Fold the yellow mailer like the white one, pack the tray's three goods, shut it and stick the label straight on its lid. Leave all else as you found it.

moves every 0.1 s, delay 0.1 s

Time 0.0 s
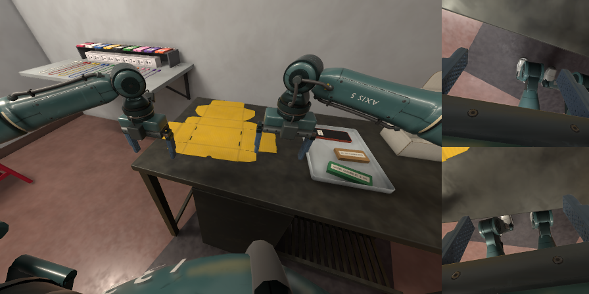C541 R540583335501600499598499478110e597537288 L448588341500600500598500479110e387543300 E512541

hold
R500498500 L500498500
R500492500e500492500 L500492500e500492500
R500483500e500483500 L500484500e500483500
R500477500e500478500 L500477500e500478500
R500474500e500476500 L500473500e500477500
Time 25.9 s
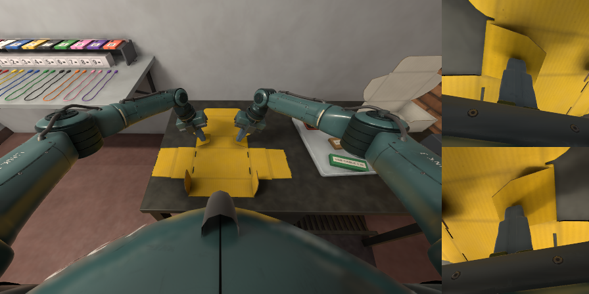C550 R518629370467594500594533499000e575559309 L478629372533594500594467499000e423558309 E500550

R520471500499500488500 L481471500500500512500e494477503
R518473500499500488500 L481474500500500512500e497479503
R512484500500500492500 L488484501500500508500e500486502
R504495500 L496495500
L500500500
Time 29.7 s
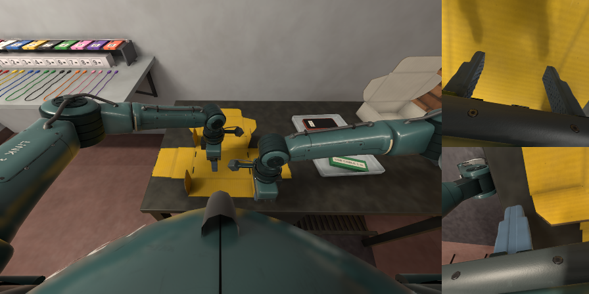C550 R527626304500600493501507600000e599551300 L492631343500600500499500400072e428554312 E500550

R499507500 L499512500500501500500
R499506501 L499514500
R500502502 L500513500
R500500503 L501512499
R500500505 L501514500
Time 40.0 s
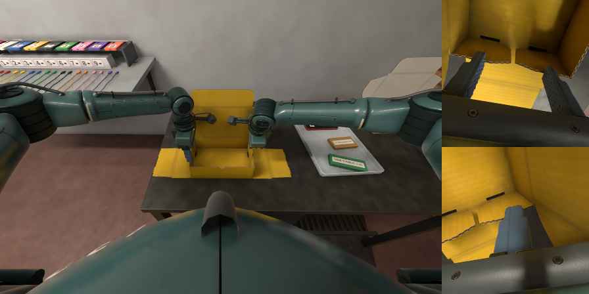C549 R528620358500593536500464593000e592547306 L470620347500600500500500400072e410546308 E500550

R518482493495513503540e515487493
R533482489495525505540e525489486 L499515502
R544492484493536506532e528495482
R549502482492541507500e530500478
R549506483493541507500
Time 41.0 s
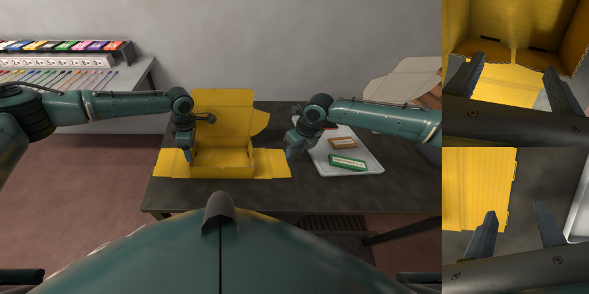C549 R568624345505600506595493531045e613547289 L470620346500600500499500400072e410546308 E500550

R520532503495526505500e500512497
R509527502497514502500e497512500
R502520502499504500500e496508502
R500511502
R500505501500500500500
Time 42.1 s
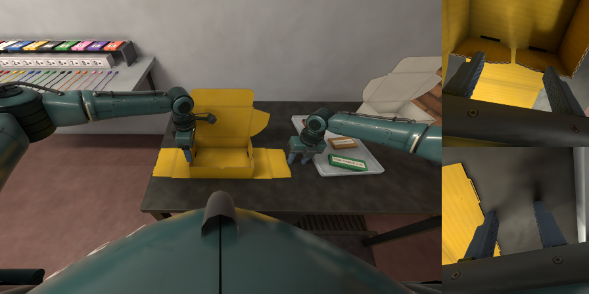C549 R573637346500600500600500499044e612554289 L470620347500600500499500400072e410546308 E500550

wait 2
R494502501
R494500501
R494497501500499503500
R493495501500499506500
R492492501500499510500
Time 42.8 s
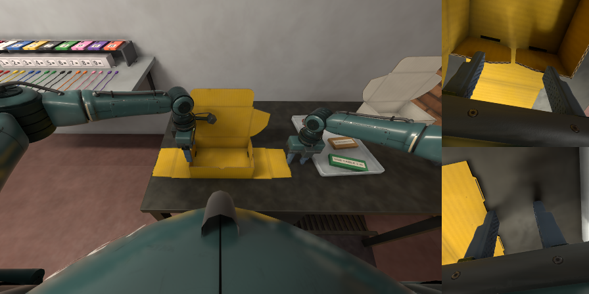C549 R573636346500600500600500499044e612553289 L470620346500600500499500400072e409546308 E500550

R490491501500499513500
R487490501499499516500
R484489501499499517500
R478491501500499516500 L500513502
R474495501500499514500 L500511502
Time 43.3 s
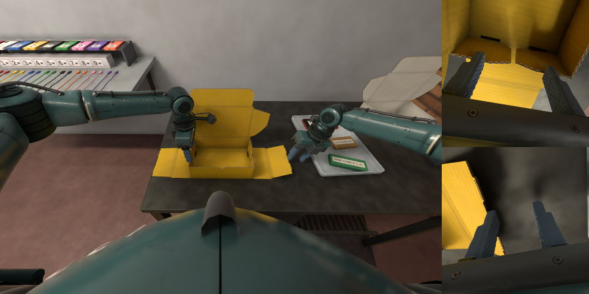C549 R570631346478598500598522498043e616553284 L470620347500600500499500400072e409546308 E500550

R469500500500498510500 L500509501
R470504500500499506500e493502509 L500507500
R474505500500500500500e491501511 L500505500
R478504501500500494500e489500513
R478495500500499497500
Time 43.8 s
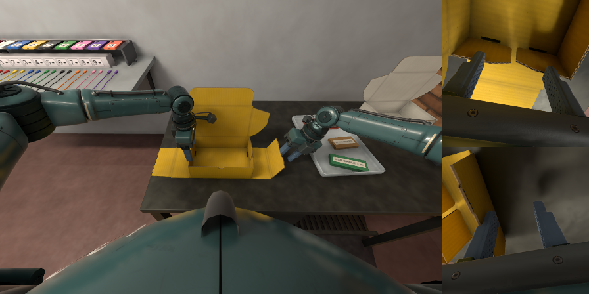C550 R557629346466594501594534499044e613554287 L470619347500600501499501400072e410546307 E500550

R477485499499499502500 L499506499
R473479500500499504500
R470481500500499504500 L499507499
R465486500500500505500 L499508499
R463492500500500504500 L499510499
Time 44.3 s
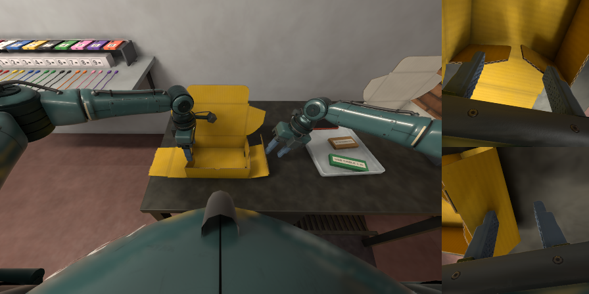C550 R545622346463593500593537499045e611553289 L470619347500600501499501400072e409546307 E500550

R463498500 L499512499
R464501500500499499500e480500518 L499514499
R471504500500499495500e479497518 L499515499e502503501
R480506501500499491500 L498517498
R490511501499500487500 L498517498
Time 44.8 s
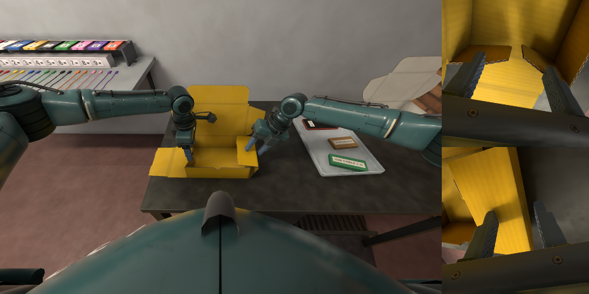C549 R527619346463593501593537499045e602553298 L471619347500600501499501400071e410545308 E500550

R497514501499500483500
R500517501499500481500
R500516502500500482500
R502513502500500489500
R503506502500500496500
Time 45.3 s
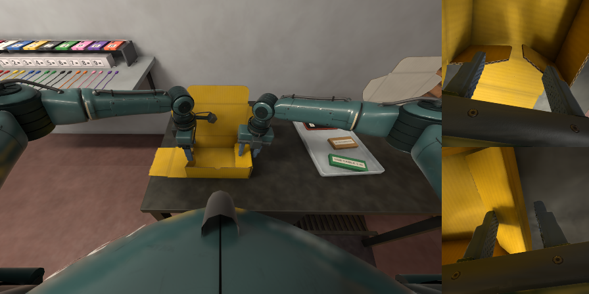C549 R523625346491600500600509499045e589552307 L471619347500600502499502400071e410545308 E500550

hold
hold
R497505504508501496468
R494507506517501493500
R497506507520501495500e502495500
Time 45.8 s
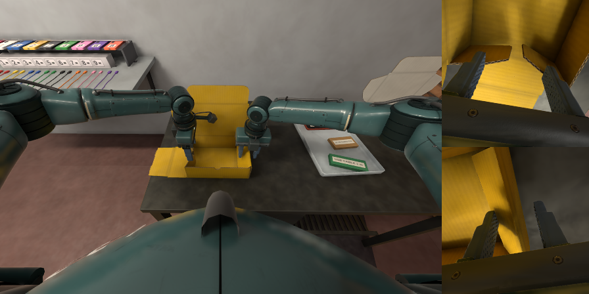C549 R523627346496600505600504499044e587552307 L471619347500600502499502400071e410545308 E500550

R503505507519500498500
R506505508518500500500
R505507508518500500500
R504509510518500499495
R503511510517501499500
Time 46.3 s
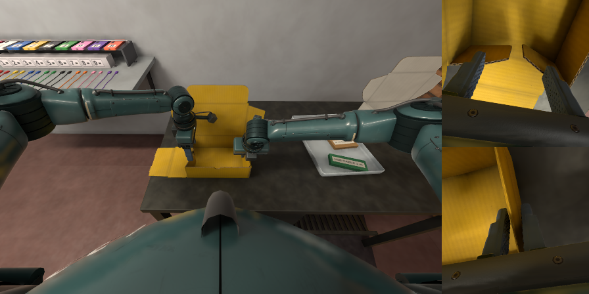C549 R523629349500590543600501499016e590553306 L471619348501600502500502400071e410545308 E500550

R503513507511501499500 L497517498498500501500
R502516504505500499500
R502518503501500499493e496507500
R503519502e496507500
R502519501499501499504e496508500
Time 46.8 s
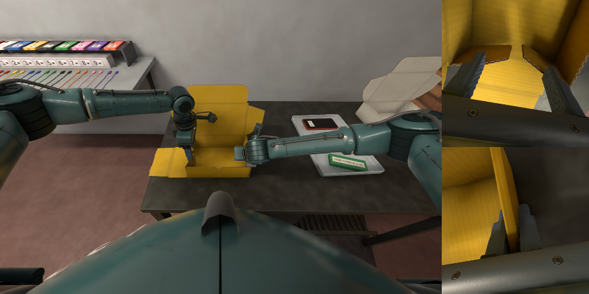C549 R524632351500582557600501500009e590556305 L471620348500600502500502400071e410545308 E500550

R500502502499500500500 L500502502499500500500
hold
R500499503 L499503502
L499504499500500500500
hold
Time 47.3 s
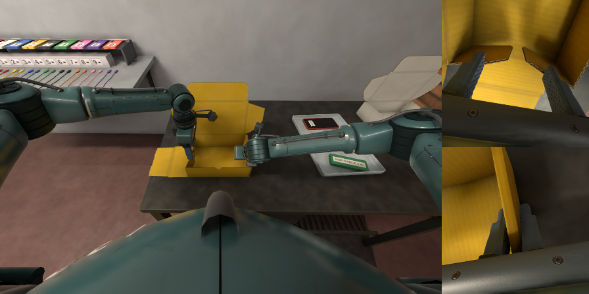C550 R524632351499583556600501500013e591556304 L471618348500600501500501400072e410545308 E500550

R501504500 L499508498
R502513499501501499500 L497515494499500500500
R503519499 L496520491498500501500
R503518498500501499497 L496521491
hold
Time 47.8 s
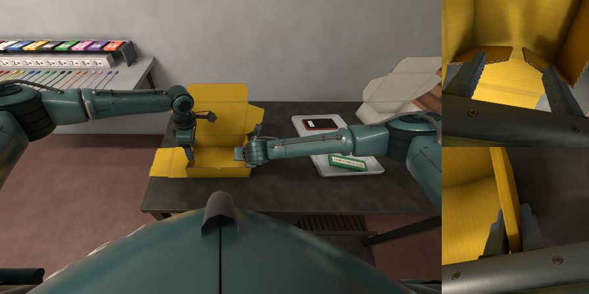C549 R523633351499583556600501500014e590557305 L471619348501600502500502400070e410545308 E500550

R504516499501501498496 L497521492
R503516499501501498490
hold
hold
R502516499501500499495
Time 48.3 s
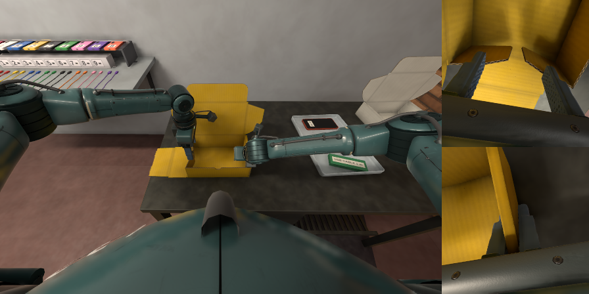C549 R524633351500583556600501499009e590557305 L471619348501600501500501400070e410545308 E500550

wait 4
R503518499
R504519499
R505520499
hold
hold
R505522499501501499508
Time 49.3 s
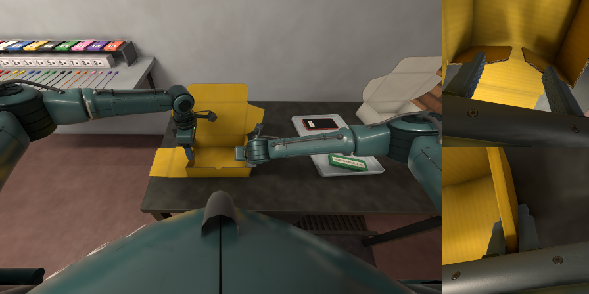C549 R524633351499583556600501500009e591557305 L471619348501600501500501400070e410545308 E500550

R505523499
R505524499
R505522500503501498508
hold
R505522500503501499500
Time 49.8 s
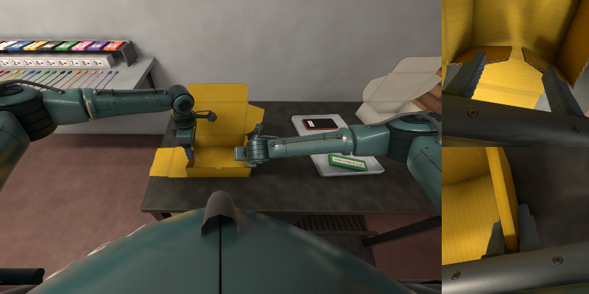C549 R524634351500584554600501499010e590557305 L471619348501600501500501400070e410546308 E500550

hold
hold
R504515500e498506499 L491502492499495501475
R504509500 L485486491499488501500
R505503500 L479484497501476500500
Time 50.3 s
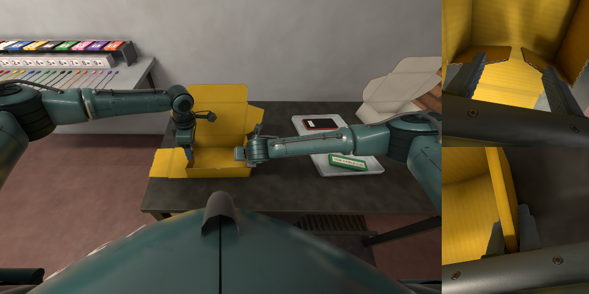C550 R524634350499584554600501500010e591556304 L468618345500600499506499400062e407544306 E500550

R506498500 L475493498500464500500e479492489
R512499500 L473508499500459500500
R517500501 L474517502500458501500
R520501501 L476523503500458500500
R520501501 L476524503500458500500
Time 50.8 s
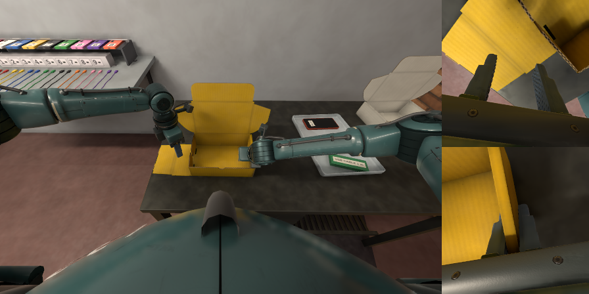C550 R529632350500583556600500499010e595556302 L456618345500600500563500422045e399543301 E500550

R519501500e513494493 L476525503500458500500e493509493
R519501500 L478525503500460500500
R520502500 L482524503500466500500
R520502500 L488522502500474500500
R519502500 L495520501500486500500
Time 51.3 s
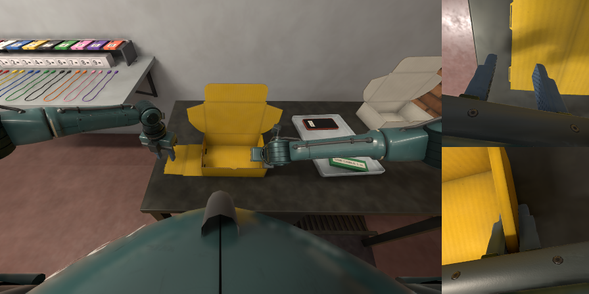C550 R539633350500583556600500499010e602553297 L444631346500600500599500486045e394550297 E500550

R519502500 L499517501500495500500
R518504501 L501511501
R517507502 L497509499
R515513502
R514518501e501505498
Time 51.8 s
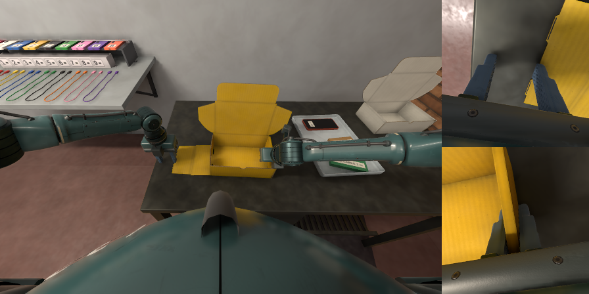C550 R546633350499583556600502500010e608553293 L444636347503600500600497500046e395553298 E500550

R514519501
hold
R515518501
hold
L493507500499501504500
R513517501 L490501509499503504500
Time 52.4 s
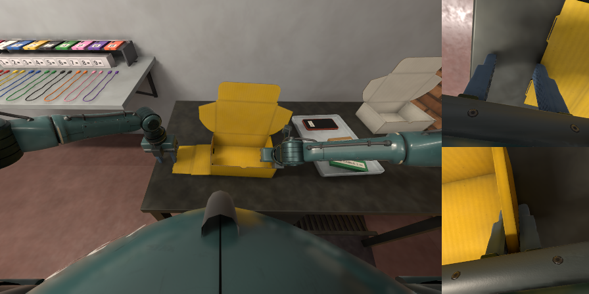C549 R546633350498583556600502500010e608552294 L445636348503600501600497499046e395553298 E500550

R512517501 L486497517499505504500
R508516501 L494502515
R507515501 L502508506
L502508502
hold
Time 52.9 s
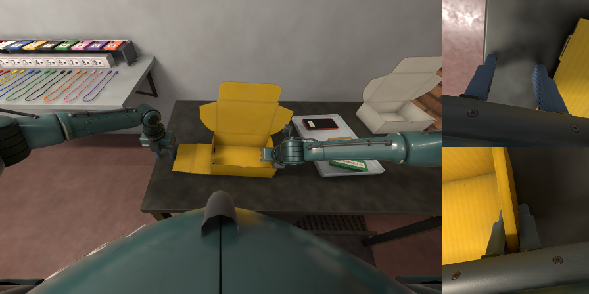C549 R547633350499583556600502499010e608552294 L441637352500600500600500495045e397554299 E500550

hold
L505506503500501500500
L510506504500502500500
L514506505e510499507
R506515501 L516506505e511501507
L513506504500501499500e508502505
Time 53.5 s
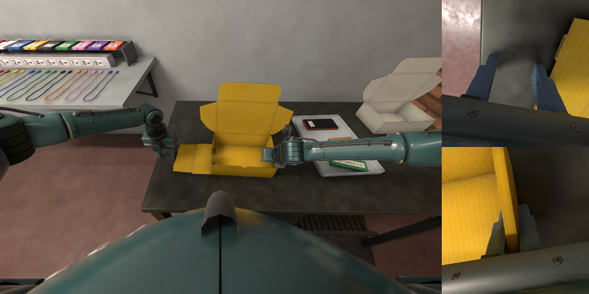C549 R547633350500583556600501499010e608552294 L444637353500600500600500494044e400553301 E500550

Le504502502
hold
hold
L506504502
L506502502
L506499502500500498500
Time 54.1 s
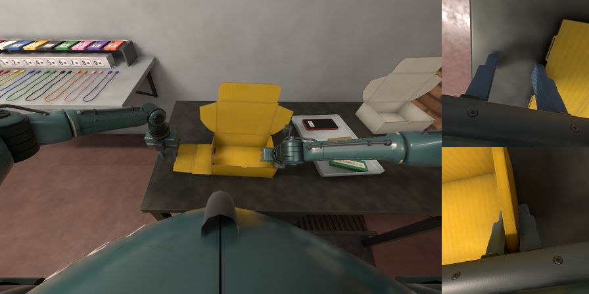C549 R547633350500583556600501499010e608552294 L445637354500600500600500493044e401553302 E500550

L507496502500500495500
L507493501500501491500
L509491500499501487500
L511490499498501484500
L514489499499501484500
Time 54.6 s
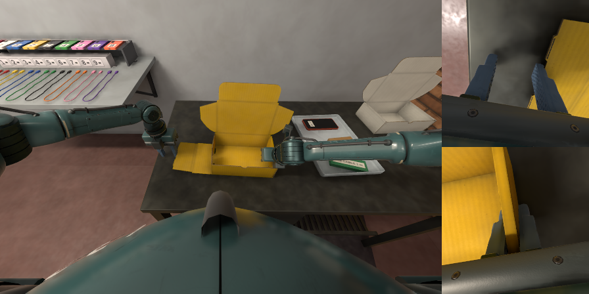C549 R548633350500583556600501498010e608552293 L446634354511599499599489494044e397553299 E500550

L519490499499501485500
L524494499499501487500
L526498499499500490500
L528502498
L526505498500501501500
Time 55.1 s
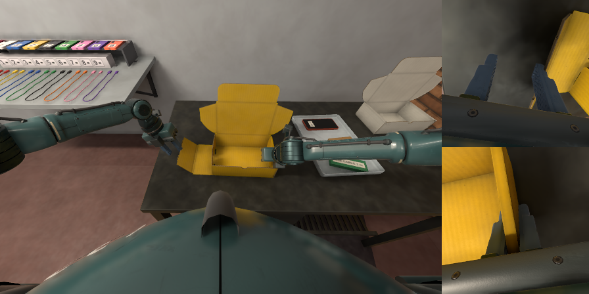C549 R548633350501583555600500498010e608552294 L454629353535594498593465494044e394556296 E500550

L524504499500501505500
L522497498499501503500e512494510
L526488498499501498500
L531482497499501495500
L531482498499500496500
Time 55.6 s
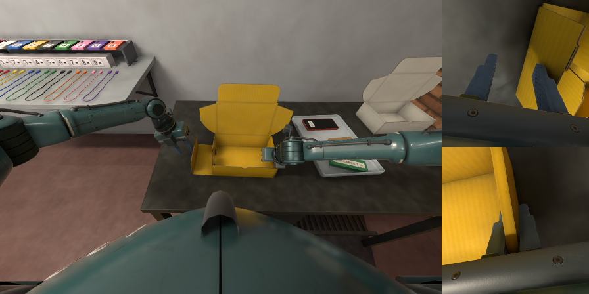C550 R548634350501583555600500498010e608552293 L466626352534594498594466494045e400555300 E500550

L536487497499500495500
L538492497499501495500
L538497497499501498500
L537501497500500502500e525498513
L529504498500501505500e524494512
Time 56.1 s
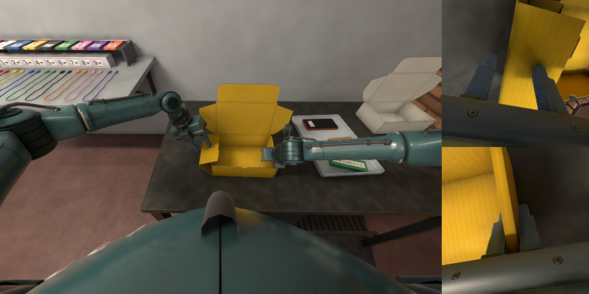C549 R548634350501583555600500498010e608552294 L484620351540592497591460494045e407555305 E500550

L520506499500501508500
L511510500501500513500
L505514500501500517500
L501517500501500519500
L500517501501500518500
